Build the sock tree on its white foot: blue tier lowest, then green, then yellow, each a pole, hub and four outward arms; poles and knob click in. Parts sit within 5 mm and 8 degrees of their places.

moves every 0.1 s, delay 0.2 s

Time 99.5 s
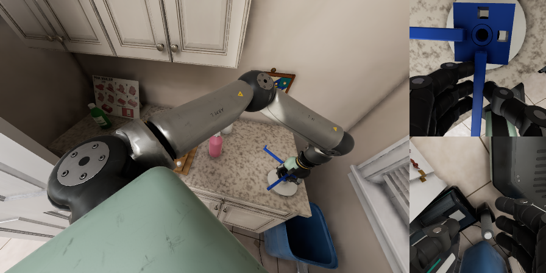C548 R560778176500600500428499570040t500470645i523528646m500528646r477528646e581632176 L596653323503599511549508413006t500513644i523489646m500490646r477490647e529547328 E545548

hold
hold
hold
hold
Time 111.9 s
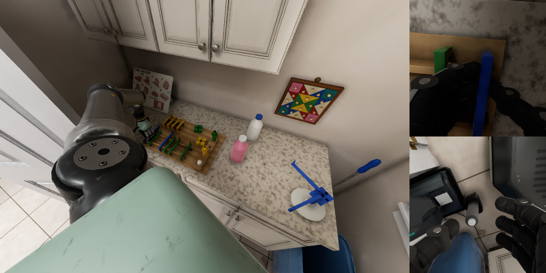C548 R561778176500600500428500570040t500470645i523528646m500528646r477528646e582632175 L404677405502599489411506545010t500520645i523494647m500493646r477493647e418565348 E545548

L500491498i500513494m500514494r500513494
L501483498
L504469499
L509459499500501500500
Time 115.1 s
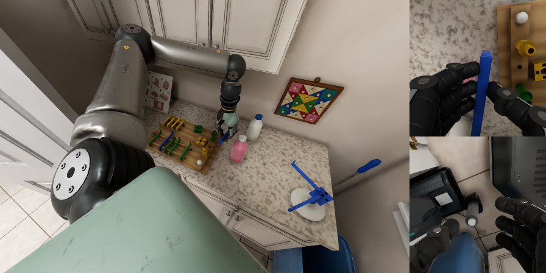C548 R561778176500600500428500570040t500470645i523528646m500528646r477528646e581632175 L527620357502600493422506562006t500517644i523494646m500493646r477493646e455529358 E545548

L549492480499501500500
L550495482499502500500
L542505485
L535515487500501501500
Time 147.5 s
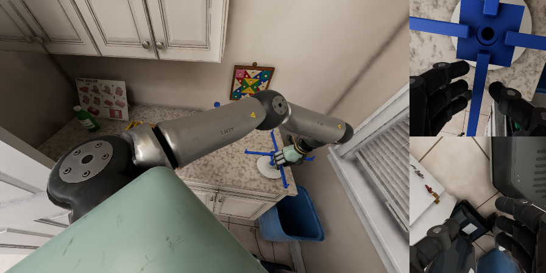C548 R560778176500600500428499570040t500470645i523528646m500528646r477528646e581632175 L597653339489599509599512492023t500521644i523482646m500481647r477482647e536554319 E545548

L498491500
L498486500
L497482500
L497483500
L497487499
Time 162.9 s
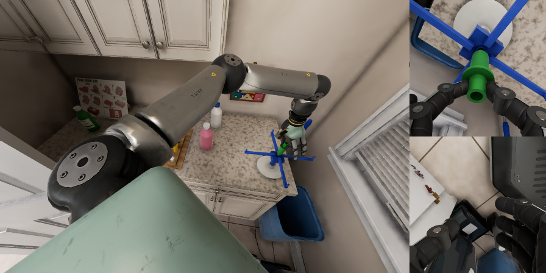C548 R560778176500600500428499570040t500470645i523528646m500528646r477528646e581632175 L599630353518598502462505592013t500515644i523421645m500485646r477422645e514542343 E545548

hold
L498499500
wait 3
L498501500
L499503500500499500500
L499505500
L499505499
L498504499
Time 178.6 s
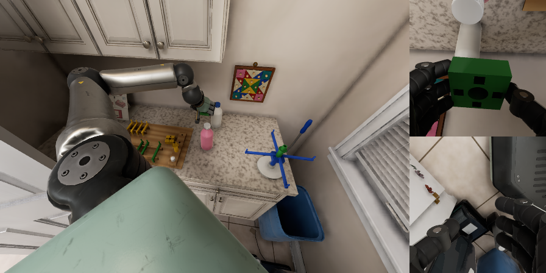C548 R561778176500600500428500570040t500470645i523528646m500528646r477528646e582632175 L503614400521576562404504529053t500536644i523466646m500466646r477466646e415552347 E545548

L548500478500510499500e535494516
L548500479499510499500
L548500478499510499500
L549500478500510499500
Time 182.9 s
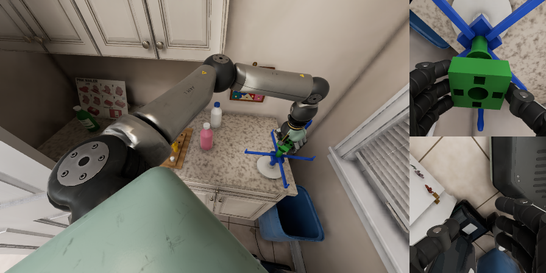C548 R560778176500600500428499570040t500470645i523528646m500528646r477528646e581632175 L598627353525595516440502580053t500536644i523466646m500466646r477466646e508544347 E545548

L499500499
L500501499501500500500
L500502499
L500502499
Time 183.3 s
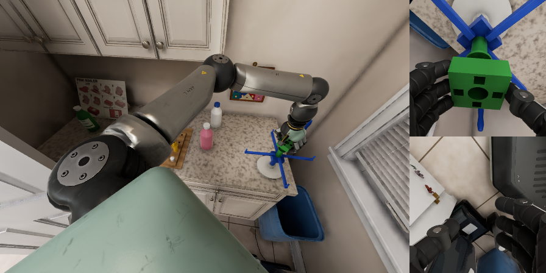C548 R560778176500600500428499570040t500470645i523528646m500528646r477528646e581632175 L598628353525595516440502580053t500536644i523466646m500466646r477466646e508544347 E545548

L499503499
L498504500
L498504500
L498504500
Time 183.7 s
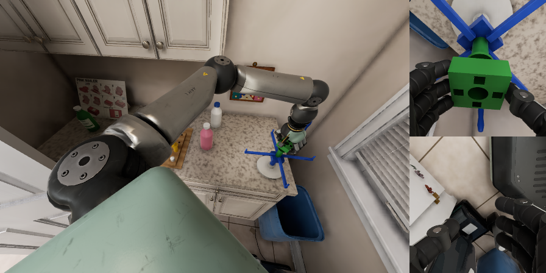C548 R560778176500600500428499570040t500470645i523528646m500528646r477528646e581632175 L599629353525595517440502580053t500536644i523466646m500466646r477466646e509545347 E545548

L498504500
L499504500
L499504500
L498504499
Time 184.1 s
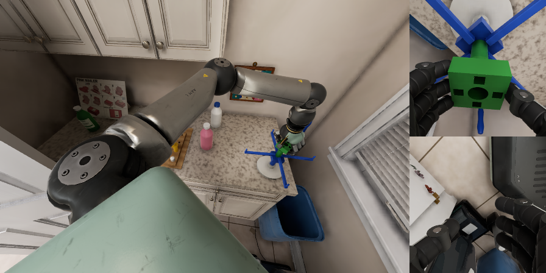C548 R560778176500600500428499570040t500470645i523528646m500528646r477528646e581632175 L599632353525595517440502580053t500536644i523466646m500466646r477466646e509546347 E545548

L498504499
L498504500
L498504500
L498503500
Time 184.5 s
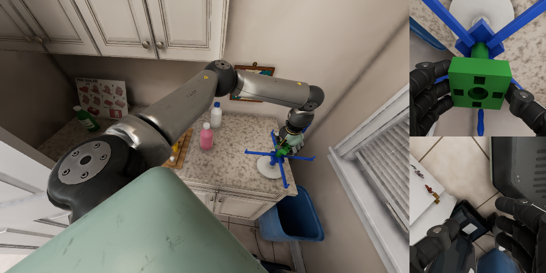C548 R560778176500600500428499570040t500470645i523528646m500528646r477528646e581632175 L599634353525595517440502580053t500536644i523466646m500466646r477466646e509547347 E545548

L498502500
hold
L499499500
hold
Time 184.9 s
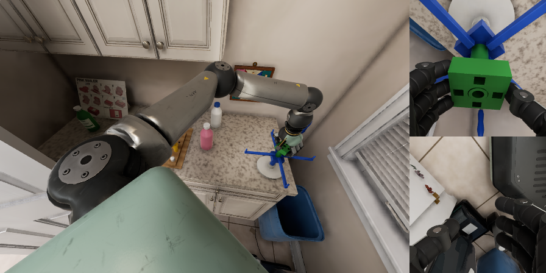C548 R561778176500600500428499570040t500470645i523528646m500528646r477528646e581632175 L599635353526595517440502580053t500536644i523466646m500466646r477466646e509548347 E545548

hold
hold
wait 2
Lt500468490i500518496m500518496r500518496
Lt500486498i500508499m500508499r500508499
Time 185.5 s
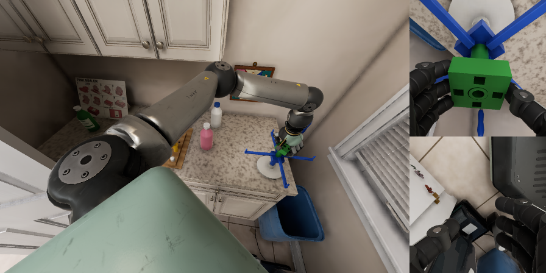C548 R560778176500600500428499570040t500470645i523528646m500528646r477528646e581632175 L599635353525595517440502580053t500536644i523466646m500466646r477466646e509548347 E545548

L498500499t500501500i500500501m500500501r500500501
Li500499500m500499500r500499500
Li500499500
L498500500t500500499m500499500r500499500
Lt500501500i500498500m500498500r500498500
Lt500505500i500494500m500493500r500493500
Lt500510501i500490500m500491500r500491500
Lt500508501i500492500
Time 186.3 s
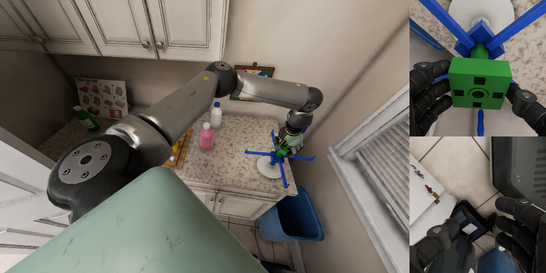C548 R560778176500600500428499570040t500470645i523528646m500528646r477528646e581632175 L599635353525595517440502580058t500539644i523464647m500464647r477464647e509548347 E545548

Lt500505500i500496500
Lt500501500
hold
hold
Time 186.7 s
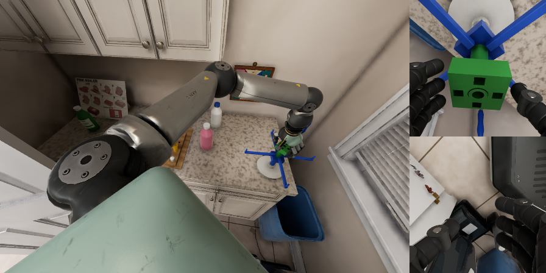C548 R560778176500600500428499570040t500470645i523528646m500528646r477528646e581632175 L599635353525595517440502580074t500547645i523455647m500455647r477455647e509548347 E545548

L499491500
L498483500t500498500i500502500m500501500r500501500
L493475500500499500500t500495500i500505500m500505500r500505500
L485472500499498500500t500491500i500509500m500508500r500508500
L472475502500497499500t500489500i500511500m500511500r500511500
L459483504500495498500t500488500i500512500m500512500r500512500
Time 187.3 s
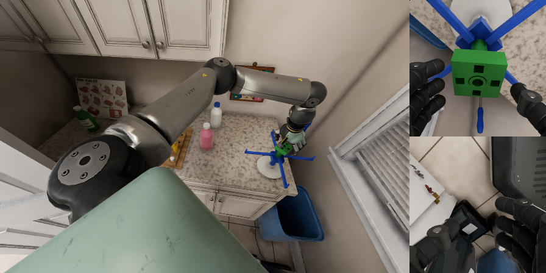C548 R560778176500600500428499570040t500470645i523528646m500528646r477528646e581632175 L598629353525595517440502580072t500546645i523457647m500456647r477456647e508545348 E545548

L450492505501494497500t500488500i500512500m500512500r500512500
L444500505502494496500t500488500i500512500m500512500r500512500e448501520
L443506504502494495500t500488500i500512500m500512500r500512500e445504517
L444509504502494495500t500496499i500502499m500503499r500503499e446507513
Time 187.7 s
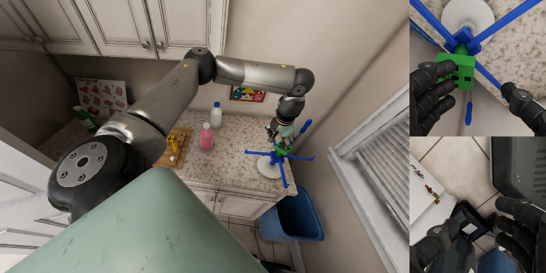C548 R560778176500600500428499570040t500470645i523528646m500528646r477528646e581632175 L582621354527594519435503576048t500534645i523469647m500469647r477469647e492542355 E545548

L445511504502494497500t500484495i500508498m500509498r500509498
L446513504500493499500t500498500i500502500m500503500r500503500
L447513504499493501500t500499500i500500501m500501500r500501500
L448512504498493503500t500489496i500506498m500506498r500507498
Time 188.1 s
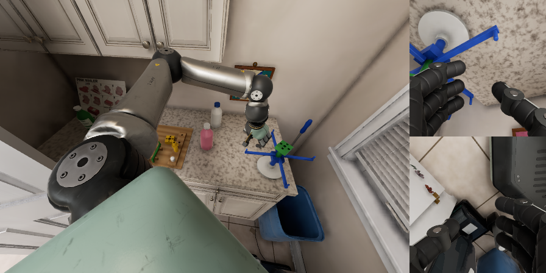C548 R561778176500600500428500570040t500470645i523528646m500528646r477528646e581632175 L559625356531592526428505570028t500524644i523478646m500478646r477478646e468544361 E545548

L446512504497493503500t500501501i500501500m500501500r500500501
L447513504497493503500t500497500i500503500m500502500r500502500
L446513504498493503500t500505502i500498501m500498501r500497501
L447512504498493503500t500503502
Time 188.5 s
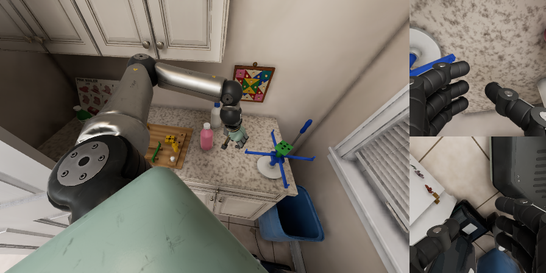C548 R561778176500600500428499570040t500470645i523528646m500528646r477528646e581632175 L536631359526593526421505561015t500516642i523483645m500483645r477484645e448548360 E545548

L446512504497493503500
L446513504497493503500
L447512504498493503500
L447512504498493503500
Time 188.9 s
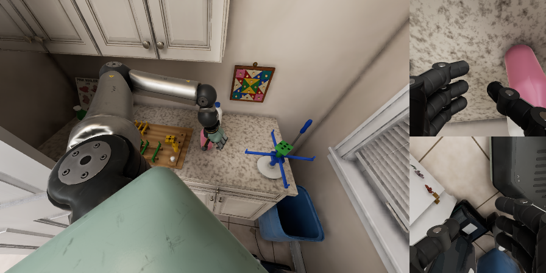C548 R561778176500600500428500570040t500470645i523528646m500528646r477528646e581632175 L512637361520595525415504552021t500520645i523481646m500482646r477481646e428552354 E545548

L447512504497493503500
L448512504497493503500
L446513504496493504500
L448512504494493504500e471504471
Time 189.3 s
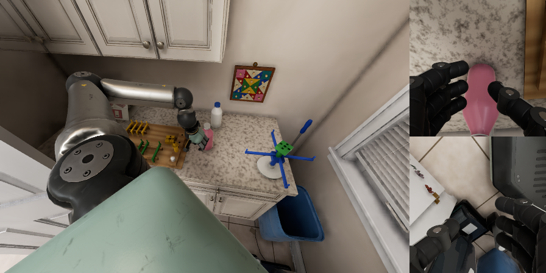C548 R561778176500600500428500570040t500470645i523528646m500528646r477528646e582632175 L492642363514596523410503544021t500521645i523481646m500482646r477481646e409555343 E545548

L447512504492493503500e475505472
L448512505490493503500e479504476
L446512504489493502500
L447512504489493501500
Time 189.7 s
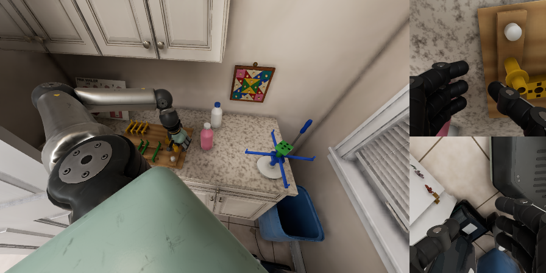C548 R561778176500600500428500570040t500470645i523528646m500528646r477528646e582632175 L469647365507598517406501534021t500521645i523481646m500482646r477481646e396557330 E545548

L446512505489493501500
L447513505490494500500
L451515504493494500500
L459517503495494500500
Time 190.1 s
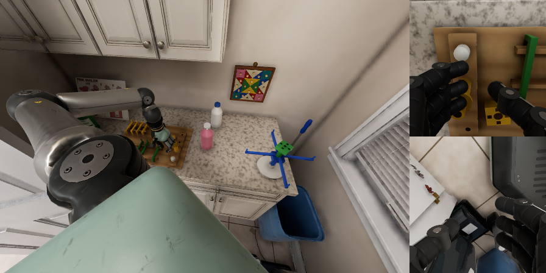C548 R561778176500600500428500570040t500470645i523528646m500528646r477528646e582632175 L443654367504600499403505523021t500521645i523481646m500482646r477481646e390557322 E545548

L471516501
L485514500499498500500
L496507499
hold
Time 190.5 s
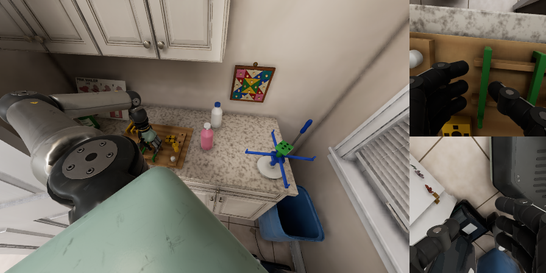C548 R562778176500600500428500570040t500470645i523528646m500528646r477528646e583632175 L425661369506599490401507515021t500521645i523481646m500482646r477481646e388556320 E545548

hold
L500499499
hold
hold
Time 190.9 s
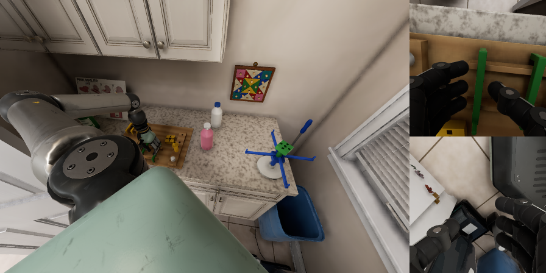C548 R561778176500600500428500570040t500470645i523528646m500528646r477528646e582632175 L424663369506599490401507514021t500521645i523481646m500482646r477481646e388556320 E545548

L501499498
L502499498
hold
hold
hold
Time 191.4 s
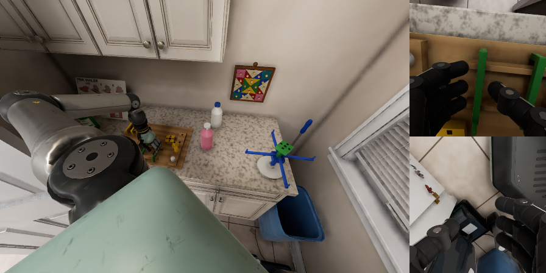C548 R561778176500600500428500570040t500470645i523528646m500528646r477528646e582632175 L424664369506599490401507514021t500521645i523481646m500482646r477481646e389556320 E545548

L500503499
L500507500500501501500
L499513502
L500517503501501500500
L499518501501501500500
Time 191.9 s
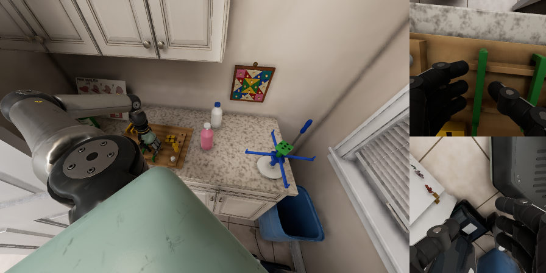C548 R561778176500600500428500570040t500470645i523528646m500528646r477528646e582632175 L425665369505599490401507514021t500521645i523481646m500482646r477481646e389556322 E545548

L500517500
L500513499
L500509498
hold
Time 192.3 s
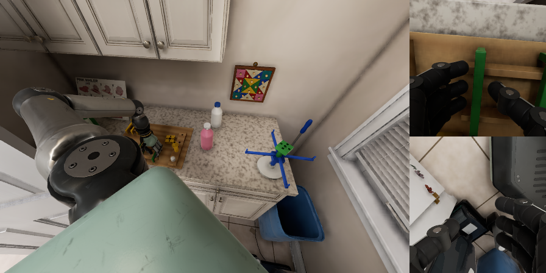C548 R561778176500600500428500570040t500470645i523528646m500528646r477528646e582632175 L424673370505599490401506516021t500521645i523481646m500482646r477481646e392556326 E545548

L500500499
L500499499
hold
Lt500498499i500501500m500500501r500501500
Lt500494499i500504500m500504500r500505500
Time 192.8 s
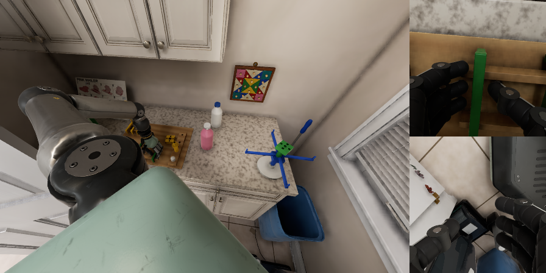C548 R561778176500600500428500570040t500470645i523528646m500528646r477528646e582632175 L424676371505599490401507516021t500521645i523481646m500482646r477481646e393557327 E545548

L500499498500501500500t500494500m500504500
Li500504500m500505500r500505500
Lt500496500i500504500m500504500r500505500
L500499499t500495500i500504500m500504500r500505500
Lt500495500i500504500m500505500r500505500
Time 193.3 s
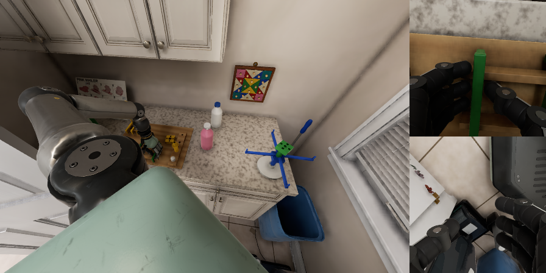C548 R561778176500600500428500570040t500470645i523528646m500528646r477528646e582632175 L424676370505599490402507516013t500516645i523485646m500485646r477485647e393557327 E545548

Lt500499500i500499500m500501500r500501500
Lt500490496i500504498m500504498r500505498
Lt500481490i500509496m500509496r500510496
Lt500474485i500514494m500513494r500514494
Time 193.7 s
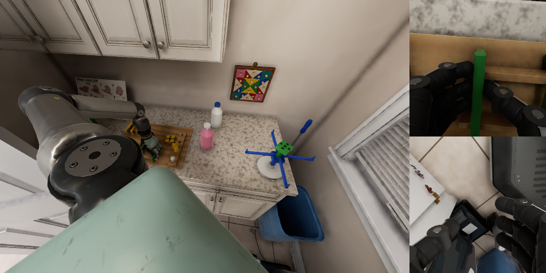C548 R561778176500600500428500570040t500470645i523528646m500528646r477528646e582632175 L424676370505599490402507516009t500514646i523486647m500487647r477488647e393557327 E545548

Lt500476486m500513494
Li500514495m500514494r500514494
hold
hold
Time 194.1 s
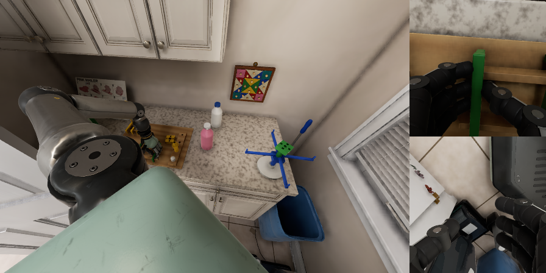C548 R561778176500600500428500570040t500470645i523528646m500528646r477528646e582632175 L424676370505599490402507516006t500512644i523487646m500488646r477489647e393557327 E545548

L500492499
L501482499
L504470499501499501500
L508460499504499501500
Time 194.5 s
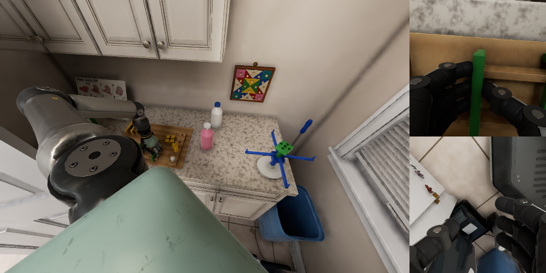C548 R561778176500600500428500570040t500470645i523528646m500528646r477528646e582632175 L424674370505599490402506516006t500512644i523487646m500488646r477488647e393557326 E545548

L518457501510499503500
L528460503515499504500e490502483
L538468505518498503500
L545476508520496501500
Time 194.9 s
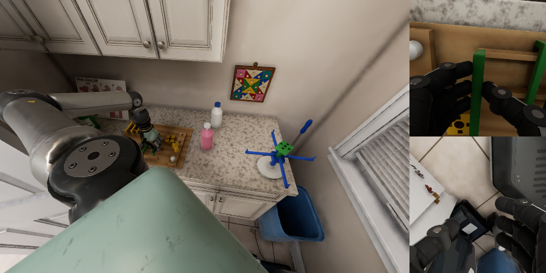C548 R562778176500600500428500570040t500470645i523528646m500528646r477528646e583632175 L430658372502600501401501515006t500512644i523487646m500488646r477489647e388555319 E545548

L549479508520496499500
L550479506517497496500
L548477505511498494500
L548475505505499493500
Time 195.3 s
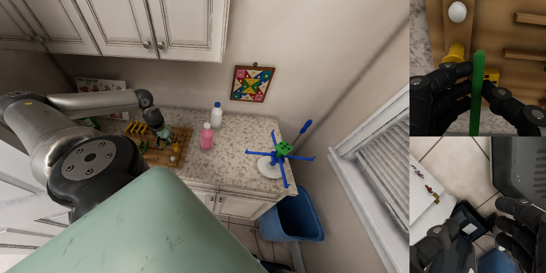C548 R561778176500600500428500570040t500470645i523528646m500528646r477528646e582632175 L449647376500596529401497510006t500512644i523487646m500488646r477488647e388556319 E545548

L546474504501499492500
L547473502500498492500t500477488i500514494r500515493
L545472501499498493500
L545471500499498493500
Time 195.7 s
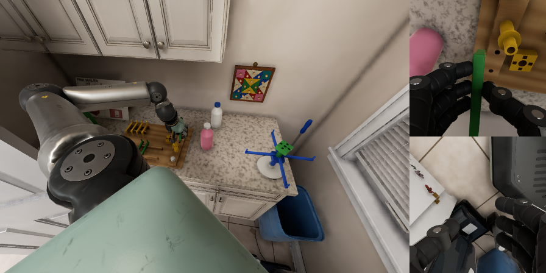C548 R561778176500600500428500570040t500470645i523528646m500528646r477528646e582632175 L470636378509593536401507507006t500512644i523487646m500488646r477489647e394555328 E545548

L545471500499497492500
L546471499498497492500
L545472498497497492500
L546471498497496492500
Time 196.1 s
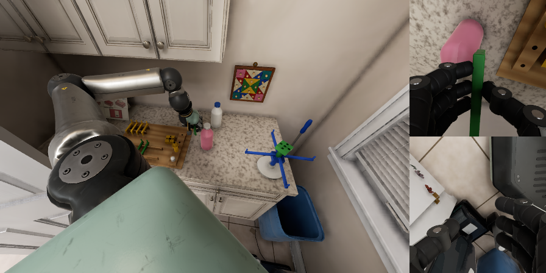C548 R561778176500600500428500570040t500470645i523528646m500528646r477528646e582632175 L490624379518592535402518503006t500512644i523487646m500488646r477489646e404554339 E545548

L547473497497495492500e533488520
L548475496497495492500e535486519
L550477496497494492500e537486518
L549482495496494492500e538485515
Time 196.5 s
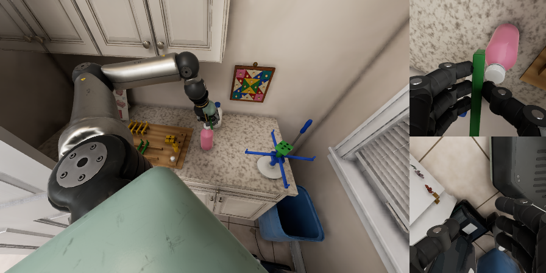C548 R561778176500600500428500570040t500470645i523528646m500528646r477528646e582632175 L510612378527591532405530496006t500512644i523487646m500488646r477489646e417550348 E545548

L551485495495493492500e540481513
L552488495494492493500e543479511
L552492494491491496500e550477509
L554495493488490499500e558478507
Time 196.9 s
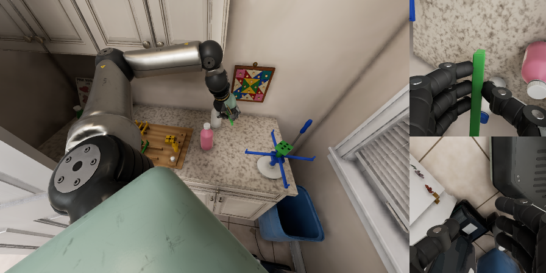C548 R561778176500600500428500570040t500470645i523528646m500528646r477528646e582632175 L532605377534590529409539484006t500512644i523487646m500488646r477489646e433543356 E545548

L553498493487490502500e564478502
L554502492485490504500e569476496
L553505491486490507500e576479489
L550509490487490508500e579488483
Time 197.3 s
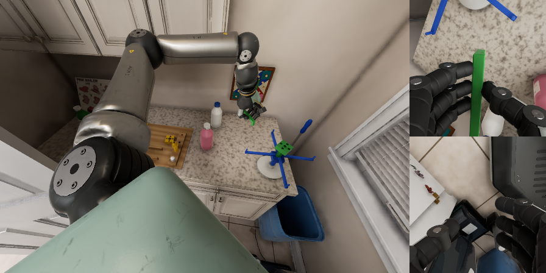C548 R561778176500600500428500570040t500470645i523528646m500528646r477528646e582632175 L556604374529594516413533463006t500512644i523487646m500488646r477489646e457533359 E545548

L550514490489491508500e579496476
L547518491492492508500
L538524492495493506500
L529528493497495503500
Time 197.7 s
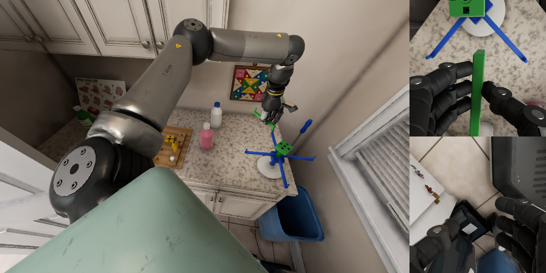C548 R560778176500600500428499570040t500470645i523528646m500528646r477528646e581632175 L578610370516599501417513446006t500512644i523487646m500488646r477489646e491527352 E545548

L515524497499497501500
L505518499
L499509500
hold
